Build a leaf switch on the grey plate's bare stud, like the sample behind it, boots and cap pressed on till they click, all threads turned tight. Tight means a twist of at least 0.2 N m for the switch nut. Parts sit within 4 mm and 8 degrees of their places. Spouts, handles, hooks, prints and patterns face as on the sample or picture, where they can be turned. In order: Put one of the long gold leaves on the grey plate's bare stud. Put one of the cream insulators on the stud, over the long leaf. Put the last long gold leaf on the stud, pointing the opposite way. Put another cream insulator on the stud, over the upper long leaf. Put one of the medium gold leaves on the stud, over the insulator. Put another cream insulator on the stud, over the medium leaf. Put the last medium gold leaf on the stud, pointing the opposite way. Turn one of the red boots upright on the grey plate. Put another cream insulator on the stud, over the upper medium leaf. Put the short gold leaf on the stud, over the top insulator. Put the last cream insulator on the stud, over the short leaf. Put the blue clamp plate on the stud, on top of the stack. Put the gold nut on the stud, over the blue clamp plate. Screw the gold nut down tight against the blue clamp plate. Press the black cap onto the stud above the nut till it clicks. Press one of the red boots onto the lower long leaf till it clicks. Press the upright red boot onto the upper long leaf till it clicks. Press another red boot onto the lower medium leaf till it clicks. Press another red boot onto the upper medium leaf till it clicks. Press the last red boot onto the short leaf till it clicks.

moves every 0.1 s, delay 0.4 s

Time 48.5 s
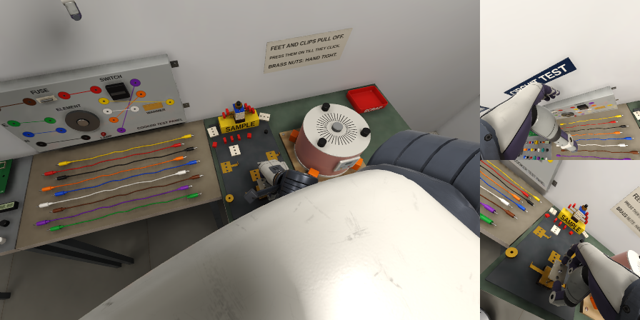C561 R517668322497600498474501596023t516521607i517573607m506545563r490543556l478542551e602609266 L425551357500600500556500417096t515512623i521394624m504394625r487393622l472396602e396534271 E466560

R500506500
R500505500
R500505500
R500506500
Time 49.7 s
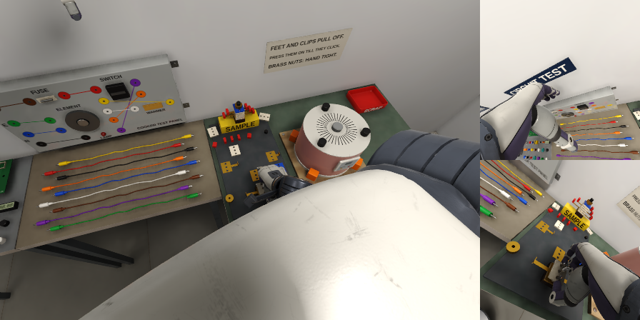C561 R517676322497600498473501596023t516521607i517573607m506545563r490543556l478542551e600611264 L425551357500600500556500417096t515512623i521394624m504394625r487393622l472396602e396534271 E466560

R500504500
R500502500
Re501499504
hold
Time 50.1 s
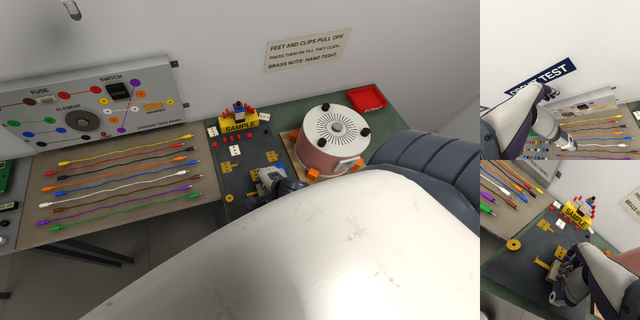C561 R517678322497600498474501596023t516521607i517573607m506545563r490543556l478542551e599612264 L425551357500600500556500417096t515512623i521394624m504394625r487393622l472396602e396534271 E466560

hold
Rt501509497i501492498
Rt500501500i500499500
Rt500498500i500502500
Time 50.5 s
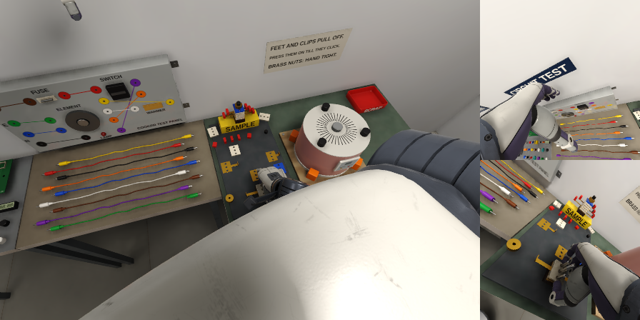C561 R517678322497600498474501596023t516521607i517573607m506545563r490543556l478542551e600611265 L425551357500600500556500417096t515512623i521394624m504394625r487393622l472396602e396534271 E466560

Rt500497500
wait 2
R500497500
R500491500m500499504r500499502l500499501
R500482500t500501500i500501500m500498507r500498506l501498505
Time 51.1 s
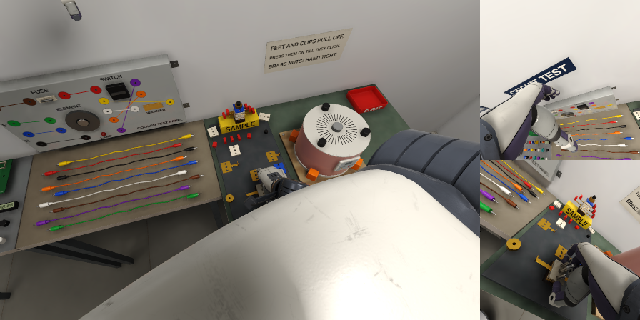C561 R517678322497600498474501596027t516518606i517575607m506545563r490543556l478542551e600611265 L425551357500600500556500417096t515512623i521394624m504394625r487393622l472396602e396534271 E466560

R500471500m500498507r500499504l500499503
R495468503m500500506r500499505l501499504
R485475511m500501505
R474490520500499499500i500499500l500499502
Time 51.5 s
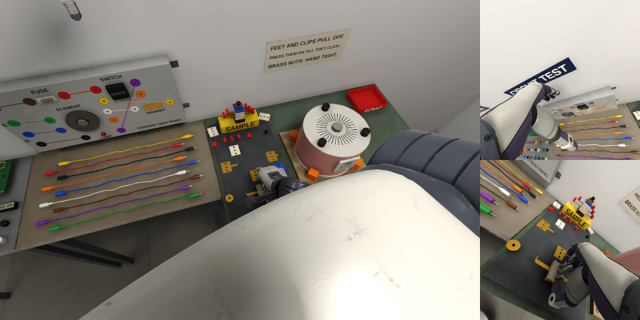C561 R517675322497600498474501596027t516518607i517575607m506544567r490542558l478541553e601611265 L425551357500600500556500417096t515512623i521394624m504394625r487393622l472396602e396534271 E466560

R466508527501500498500r500500502l500500502
R462520531r500500502e458529524
R460523531501500499500r500500502l501500502
R463522529501500499500
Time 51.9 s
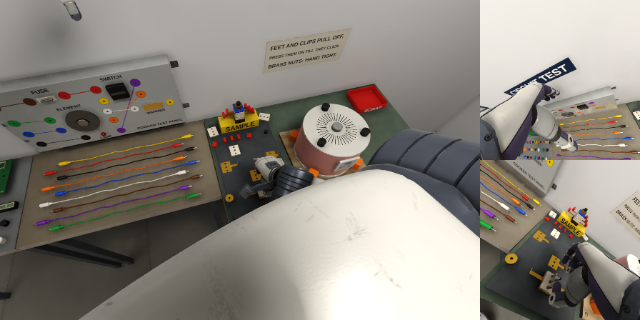C561 R511665326497600498473501596026t516519606i517575607m506544574r490541563l478540557e596614271 L425550357500600500556500417096t515512623i521394624m504394625r487393622l472396602e396534271 E466560

R467519525501500499500r500499501
R474516521501500499500
R483513514
R491510508
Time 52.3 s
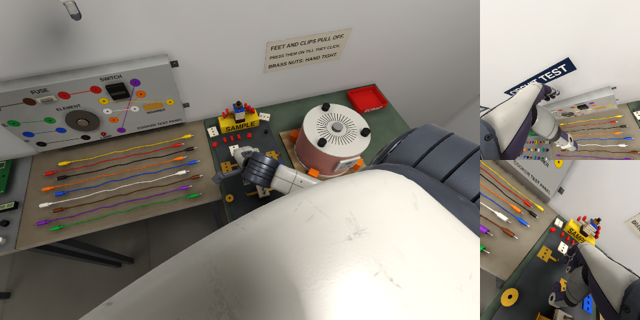C561 R495674339500600499473501596026t516519607i517575607m506544574r490541565l479540559e578625280 L425551357500600500556500417096t515512623i521394624m504394625r487393622l472396602e396534271 E466560

hold
hold
hold
R500500500
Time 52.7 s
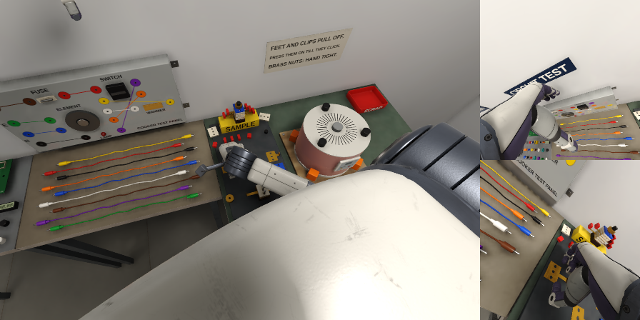C561 R487680346501600500473500596026t516519607i517575607m506544574r490540566l479540559e568629284 L425551357500600500556500417096t515512623i521394624m504394625r487393622l472396602e397534271 E466560

R500502500
R500506501
R501509501
R501510501
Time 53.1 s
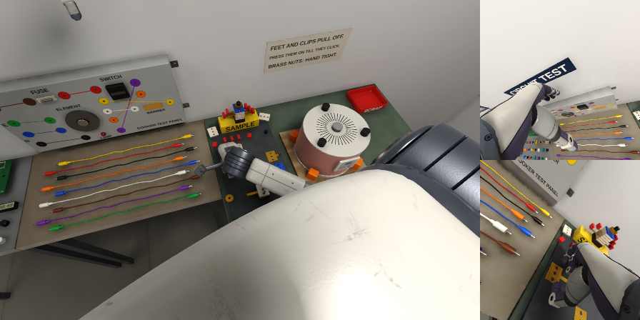C561 R487680346500600500473500596026t516519607i517575607m506544574r490540566l479540559e568629284 L425551357500600500556500417096t515512623i521394624m504394625r487393622l472396602e396534271 E466560

R500509500
R500506499
R500503500
R500503500
